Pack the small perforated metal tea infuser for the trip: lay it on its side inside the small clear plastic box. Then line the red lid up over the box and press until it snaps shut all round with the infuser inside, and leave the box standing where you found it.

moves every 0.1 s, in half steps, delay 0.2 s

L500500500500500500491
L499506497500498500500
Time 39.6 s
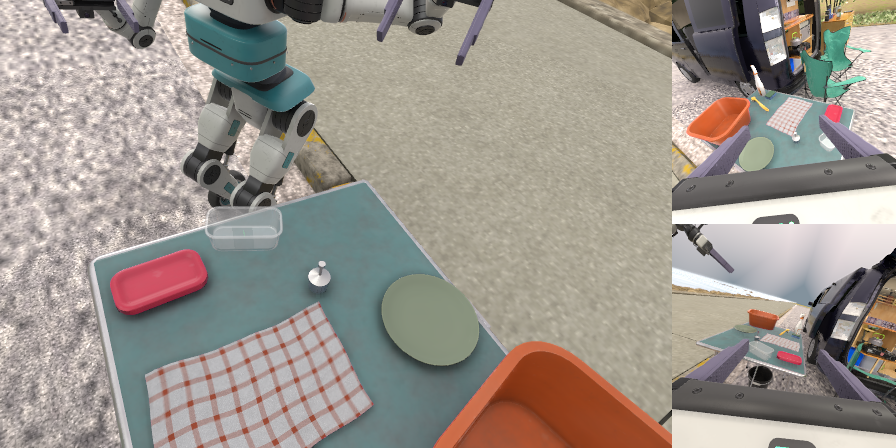C548 R387604469558507419420488441128e360654574 L545566410465550421409504542128e571588515

L494514493500496500481e500510496
L489530485502492501500e500526483
L483548474504484501476e500532485
L476564462504478501500e498520499
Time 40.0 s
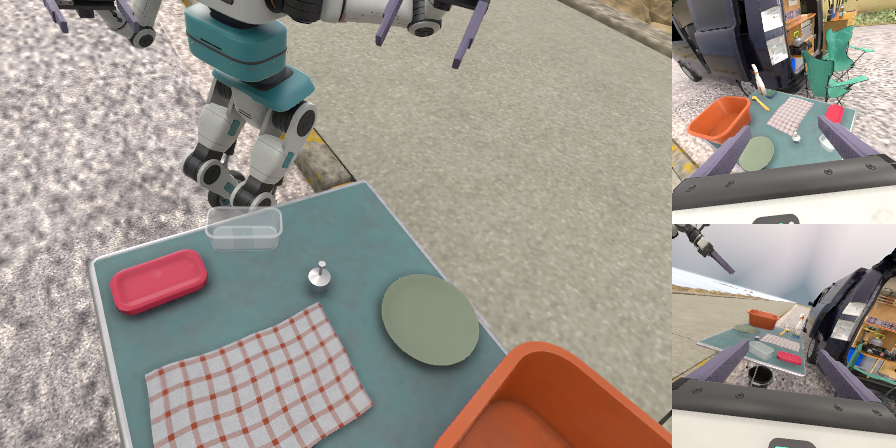C548 R387604469558507419420488441128e360654575 L544570408468550420408503539109e571591513

L470576456504476500490e499500508
L468586455506474500500e501492503
L469590453506472502490e502480490
L467588452506470502500e506474474
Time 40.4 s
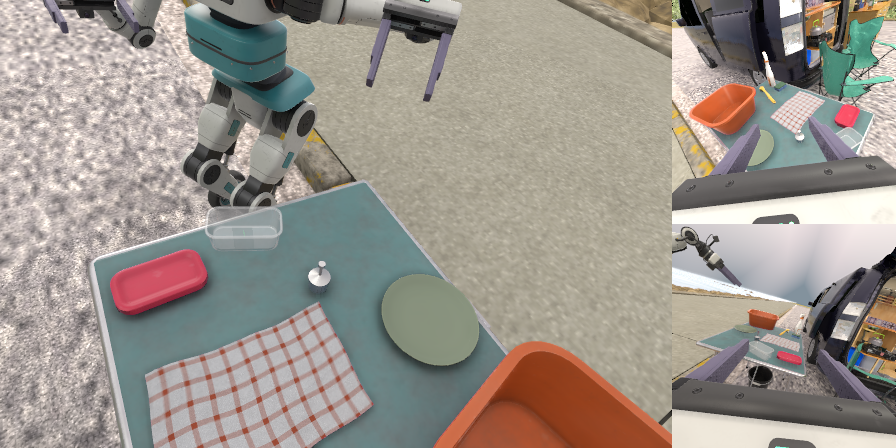C548 R387605469558507419420488441128e360654574 L537589397485554417402501519081e571592513

L467588454506472502490e506478453
L467590454504472500500e505484433
Re499504497 L467590454504472500491e501486412
L467588454506470502500
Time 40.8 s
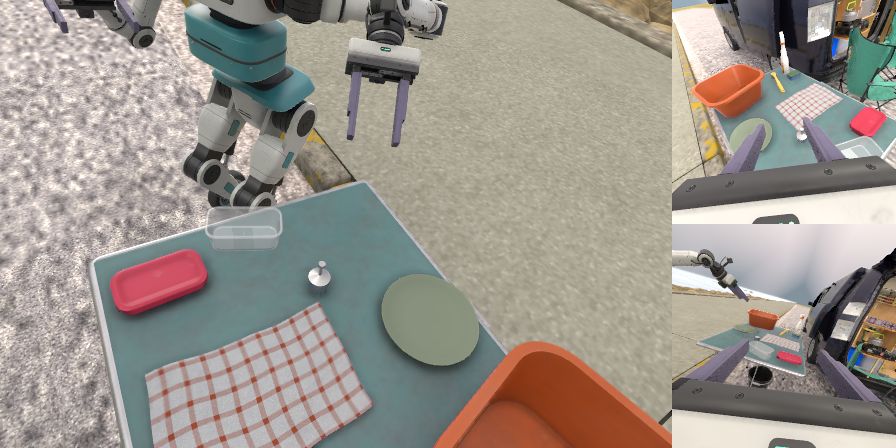C548 R387605469558507419420488441128e360654574 L529609387502557418400500497061e572588503

L468586455506470502490
L468588455506470502500
L467588454504472501494
L468586455504472501500
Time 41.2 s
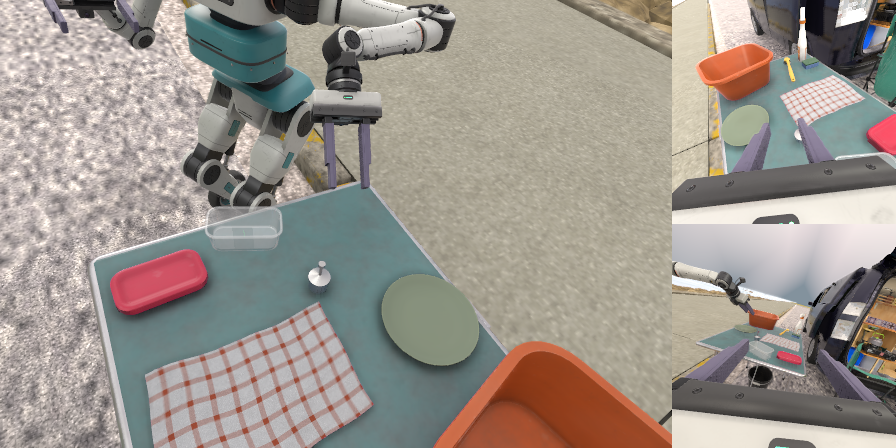C548 R387604469558507419420488441128e360654574 L523626378518560422403499478051e569585479

L470586458506472502500
L472576463506476502500
L475558471504480501500
L483538483502486501500
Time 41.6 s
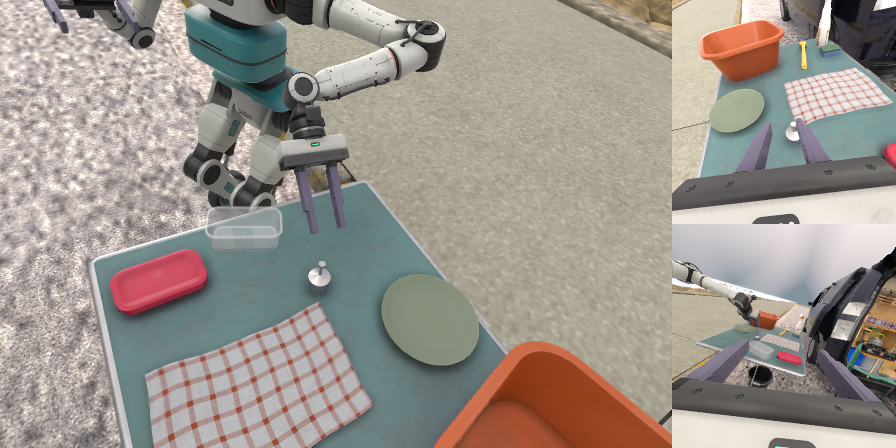C548 R387605469558507419420488441128e360654574 L516645368532563429409500458045e557586455

L491522490502494501500
L496512494502498501500
hold
hold
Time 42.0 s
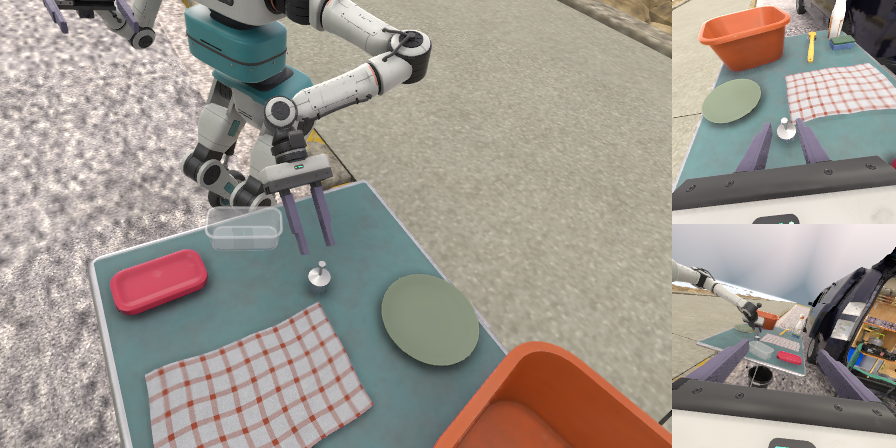C548 R387604469558507419420488441128e360654574 L514651366537564433412500452045e551588448

hold
L502504494
L505512487
L511520478
